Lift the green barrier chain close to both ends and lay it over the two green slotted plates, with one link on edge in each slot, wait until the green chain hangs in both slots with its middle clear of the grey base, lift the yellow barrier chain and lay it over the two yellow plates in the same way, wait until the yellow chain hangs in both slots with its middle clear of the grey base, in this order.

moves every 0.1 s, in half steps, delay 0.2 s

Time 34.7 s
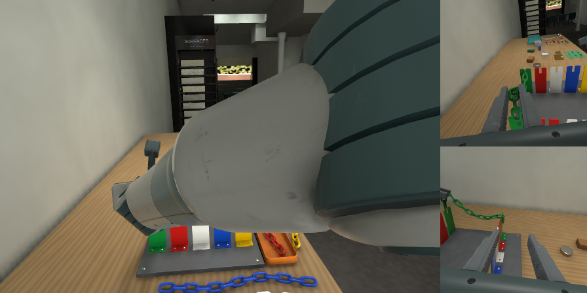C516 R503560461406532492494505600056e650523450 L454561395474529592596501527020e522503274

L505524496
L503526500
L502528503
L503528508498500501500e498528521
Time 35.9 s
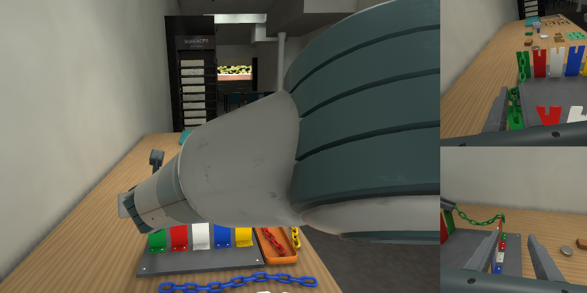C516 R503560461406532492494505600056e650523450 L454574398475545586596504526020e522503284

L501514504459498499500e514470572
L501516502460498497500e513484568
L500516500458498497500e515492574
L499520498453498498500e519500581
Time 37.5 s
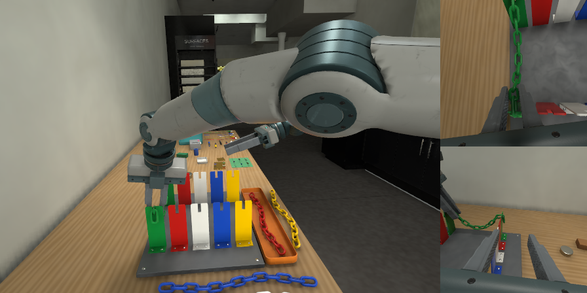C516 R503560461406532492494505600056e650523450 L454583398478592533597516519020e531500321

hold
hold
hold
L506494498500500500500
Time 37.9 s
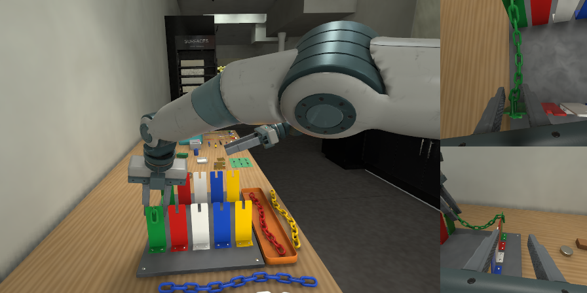C516 R503560461406532492494505600056e650523450 L454584399478591534597517518034e531500321

hold
hold
R504496499 L506494498
L508490497
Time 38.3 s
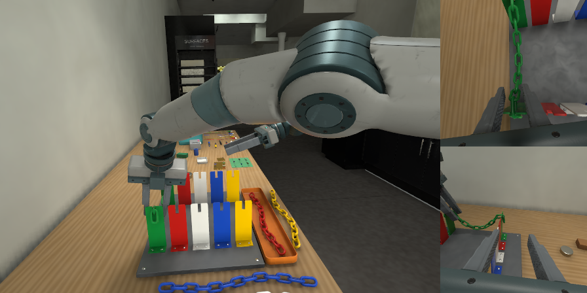C516 R503560461406532492494505600056e650523450 L454584399478591534597517519034e531500321

L508480491e498500494
L512464486e494488479
L516444481e492474466
L519424476e491464454
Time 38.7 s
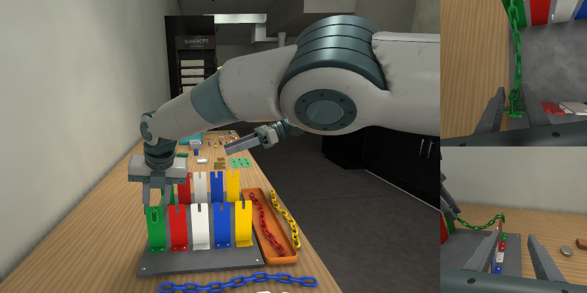C516 R503560461406532492494505600056e650523450 L454582398478591534597517518034e531497319

L525412476500504500500e491462452
L532410479498508501500e491466449
L539424486498516504500e491476452
L547440492496526505500e492488456
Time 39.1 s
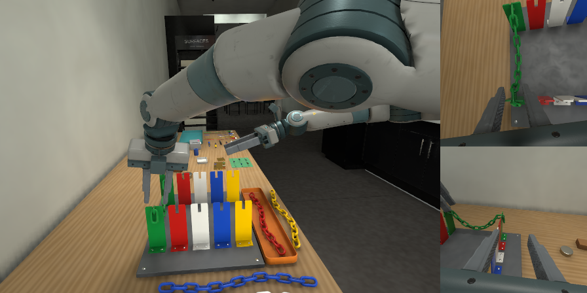C516 R503560461406532492494505600056e650523450 L457570394478591534597517517034e529489309

L554462499496536508500e492494463
L559478505494542509500
L566490508496546511500
L570496510496548511503
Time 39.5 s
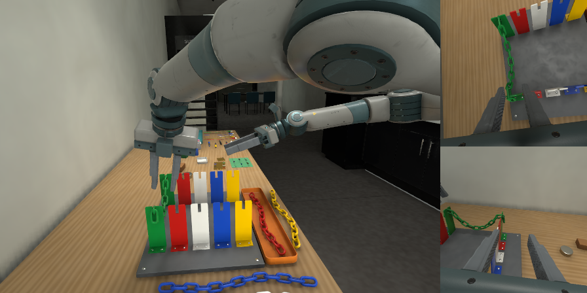C516 R503560461406532492494505600056e650523450 L464563394480591536598521500034e528486301

L570498510496550511500
L569500508494550512500
L567502509493550510500
L564502509493550510500
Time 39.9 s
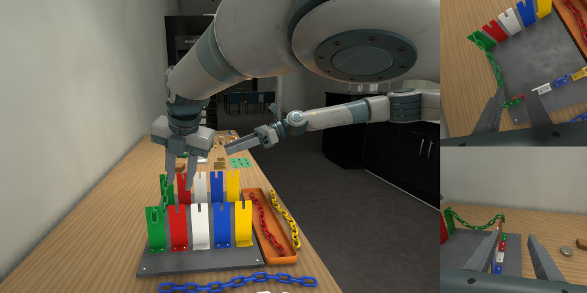C516 R503560461406532492494505600056e650523450 L475563395484591538593527474037e527484296

L562502509494550509500
L558502507496550511500
L558502507496550511500
L555502506494550512500
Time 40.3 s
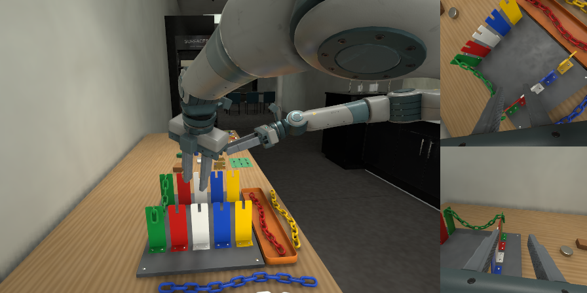C516 R503560461406532492494505600056e650523450 L483563397489592538582530451037e527484295

L555502506494550512500
L555502506494550512500
R506498498499502498500 L554504505493550510500
R510500500498506497497 L554504505494550509500
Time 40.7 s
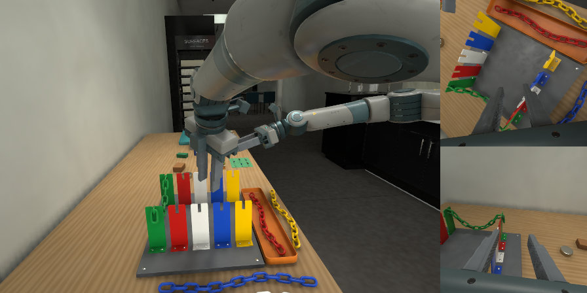C516 R503560461406532492494505600056e650523450 L492564398494592538561534428037e527485293

R514504502494512492500 L552502506494550509500
R521510504493518488500 L554502505496550511500
R528516504490524483500 L552502506496548511500
R535520506487530480500 L551502504496546511500
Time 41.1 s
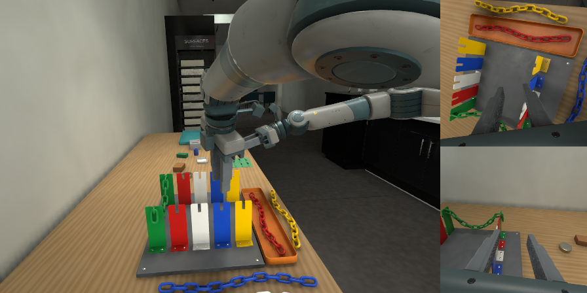C516 R504561461406535496499508600053e650516450 L500565399499593536536534413037e526486294

R542522513485534476497 L550504503494546512500
R546524518484538475500 L550504503494548512500
R545520523485536476500 L545502503494544509500
R536514521488530481500e461430444 L538502504495534506500e506500521
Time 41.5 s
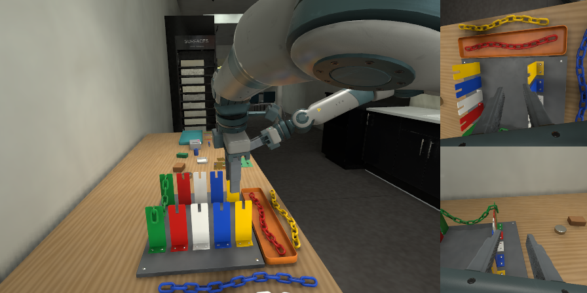C516 R509565462411546508517516597050e645495445 L508566399501594533511533406037e527486295

R526508515492522486500e475464464 L527500502496524505500
R520508507494516489500e483484478 L521500502498518504500
R518508504496514491497e486494485 L518498501498514504500
R517506502494512492500e489496488 L518498501500514503500
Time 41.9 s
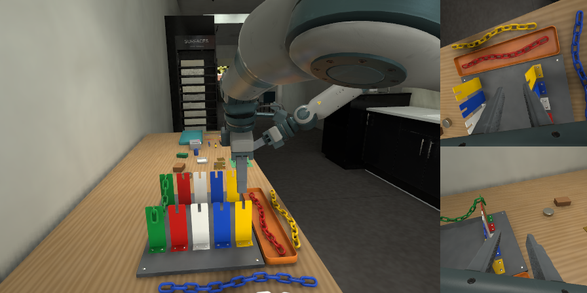C516 R514567465417554517531519593050e641485438 L512567400504595530494531405037e527486297

R516506501494512492500e490498490 L516498501500514503500
R517506502494512492500e490498490 L518500501498516504500
R522510503493516490500e488496487 L523500500496520505500
R526514505490520487500e487494482 L527502502496524505500
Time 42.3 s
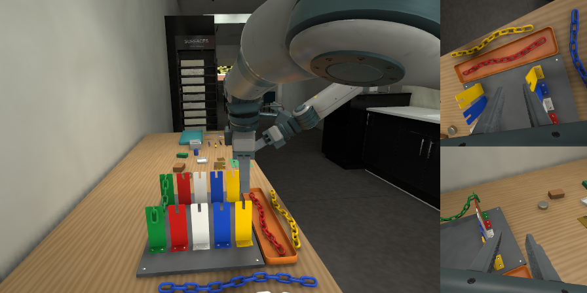C516 R516568465421558521538520590047e641484438 L515567400504595530486530406037e527485297

R531516504489522486496e484490479 L532502503498528507500
R536520505487528482500e485496484 L538506504496534508500
R544522505486532478500e491506494 L545510503494540509500
R548526504484536475500e499524508 L552516503496546511500
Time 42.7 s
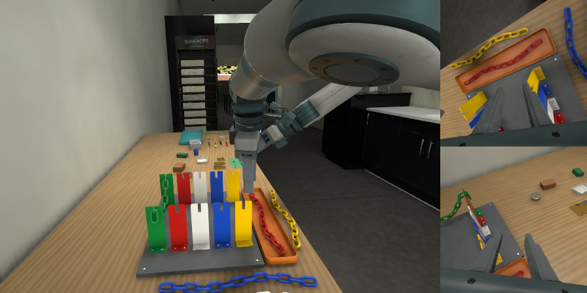C516 R519571467428564526550522584043e640482436 L519567401505596527471528408037e527486299

R552528503481538474496e503536518 L556522505496548511500
R554530502480540473500e501552522 L558528507494550512500
R552528503480540473500e500560520 L560534507494550512500
R551524504481540474500e495566516 L560536507494550512500
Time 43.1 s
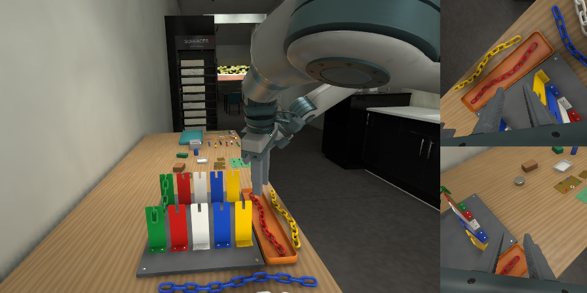C516 R526575468444576533569521569039e641485438 L527571401506597523447522418037e528486302

R552524506481540474497e486560505 L561538504494548512500
R554524505481540474500 L561538504493548510500
R552524503481540474500 L561538504493550510500
R554526502481540474500 L559538505496550511500
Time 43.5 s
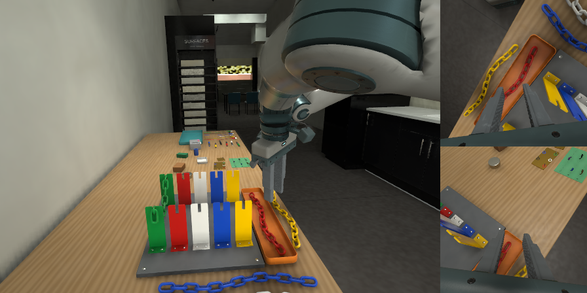C516 R534579469463586535585517550036e640493439 L536577403505598518425516435037e529488308

R554526502481540474500 L559538505496550511500
R554530502484538475500 L556542505496548511500
R551532501485534476500 L552544506494548512500
R544544502488528481500 L544552505494546509500
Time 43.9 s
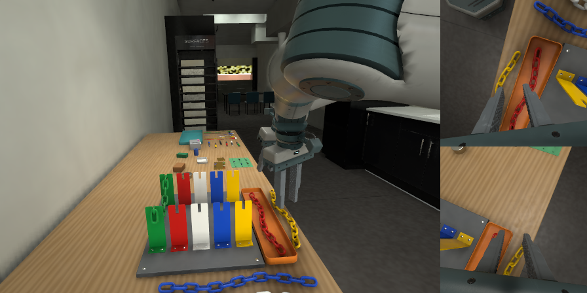C516 R542584469483593531595508529036e636498436 L545584403503599514410509458037e530490314

R535552504489522486500 L532560503494544509500
R524562505493516490500 L521566502496538508500
R514562505 L511566502496532508500
R510554503 L506554501498524507500
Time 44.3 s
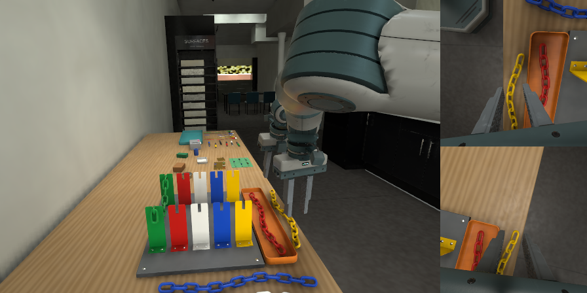C516 R547592470495596526599501515036e632506433 L551593404501599510402503481037e532495320

R507540502 L503540500498518504500
R506522501 L502522499
R504510499
hold
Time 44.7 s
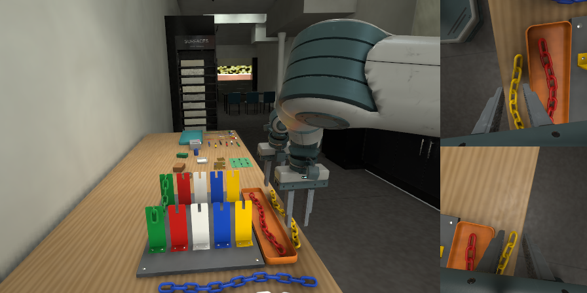C516 R548599471497597525599500513036e631511432 L551600404500600509400500492037e532499322

hold
hold
L503504500e504500509
L503510500e503504508
L503520500
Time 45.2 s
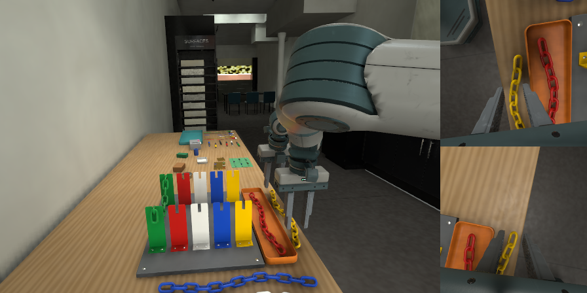C516 R548600471497597526599500513036e630513432 L551601404500600509400500493037e532499323

L503526498501498502500
L504528492
L505524484
L504516472
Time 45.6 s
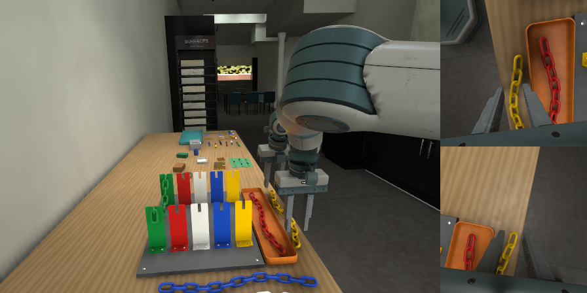C516 R548600471497597526599500514036e630513432 L551605404499600509400500493037e532501324

L505508464
L505502456
L505500454
L507500452
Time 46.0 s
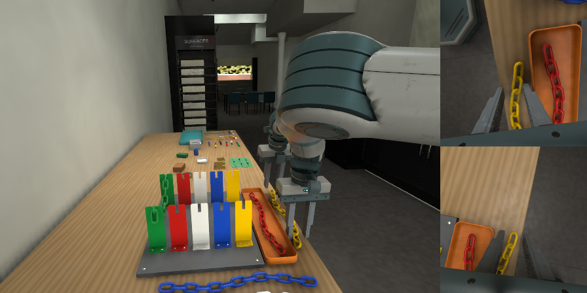C516 R548600471497597526599500514036e630513432 L551607400499600510400500492037e531501320

L506500455
L505500464
L506500471497500500500
hold
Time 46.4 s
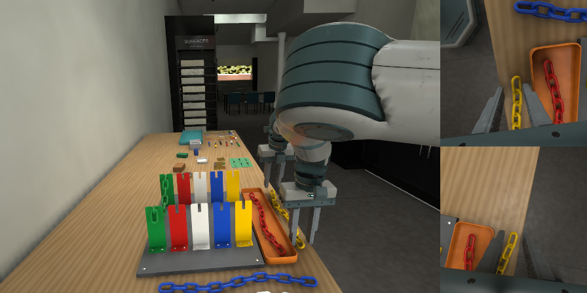C516 R548600471497597526599500513036e630513432 L552607394499599510400500492037e529500314

hold
hold
hold
hold
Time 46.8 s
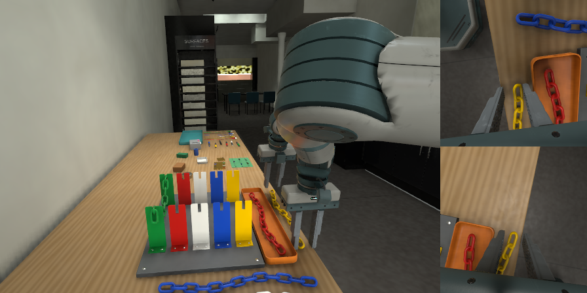C516 R548600471497597526599500514036e630513432 L552608391499600509400500492037e528500313

R504500499
R504506499 L500500497
R504514499
R503520498e488524484
R503524498e490524483 L502500496
R503526498
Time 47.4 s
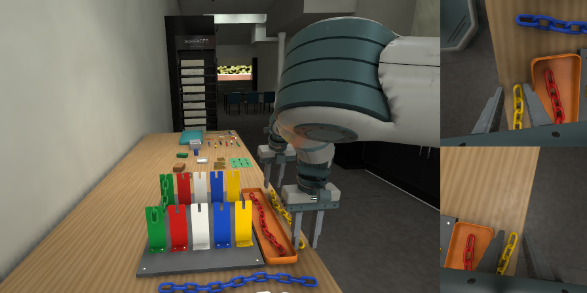C516 R548602471497597526599500513036e630514431 L552608391499600509400500492037e528500313

R503522498
R504516499
hold
hold
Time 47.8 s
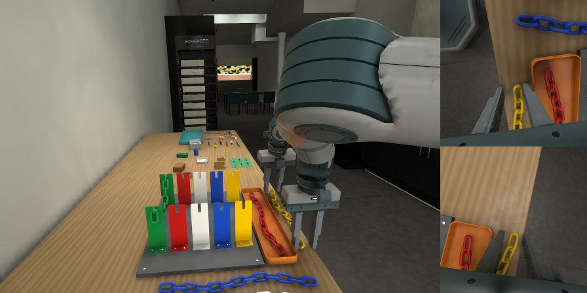C516 R547606471497597526599500514036e629517430 L552608391499600509400500492037e528500313

hold
R504498499500498500493 L500500497500500500493
hold
R503498498500500500493
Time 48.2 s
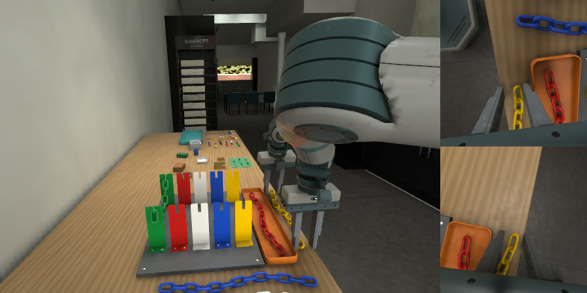C516 R547607471497597526599500514036e629517430 L552608390499600509400500492037e528500313

L502500499498500501493
R505498496501500502493
L503500500500500500493
R506496501500500500494
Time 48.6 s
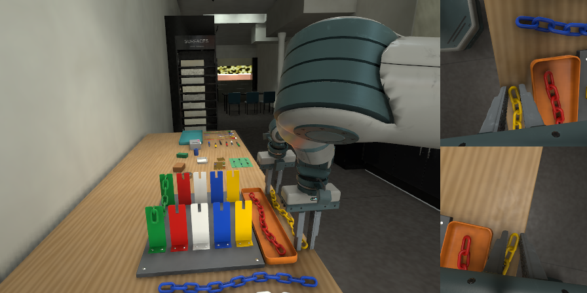C516 R547607471497597526599500514017e629517430 L552608390499600509400500492023e528500313

R504496499 L501498502500500500494
R503498498500500500497
L501498502501498502497
R506498498500500500497
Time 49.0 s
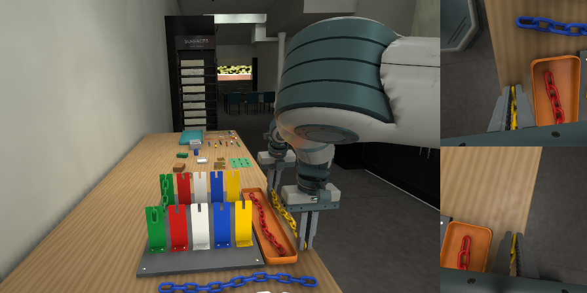C516 R547607471497597526599500514005e629517430 L552608390499600508400500492009e528500313

L503498500501500502497
hold
R504498499500500500504
L503500500500500500504
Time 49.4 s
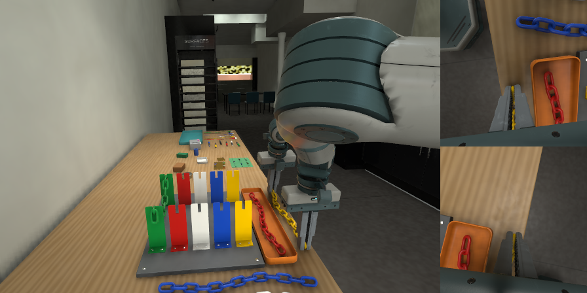C516 R547607471497597526599500514006e629517430 L552608390499600509400500491005e528500313

hold
hold
hold
hold
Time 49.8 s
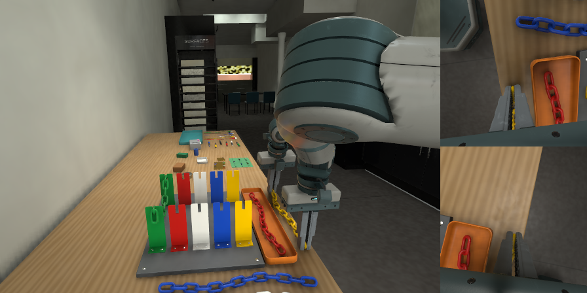C516 R547607471497597526599499514006e629517430 L552608390499600509400500492005e528500313

hold
hold
hold
R506500498
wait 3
